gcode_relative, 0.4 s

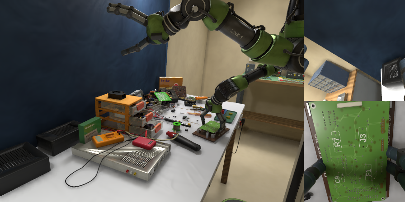R 340 -67 38, -4 -5 -100, -98 22 3, 77, tips 0 -46 145, 12 48 146, -12 48 146. L 561 444 495, 93 35 -9, 12 -54 -83, 126, tips 0 75 145, 12 -74 147, -12 -74 147. Base. Camera 170 945 475, 45 -84 -30, -87 -49 3

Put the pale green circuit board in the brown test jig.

T1 G91 G1 X0.4 Y-0.1 Z-10.0 A0.0 B0.0 C0.0 S62.8
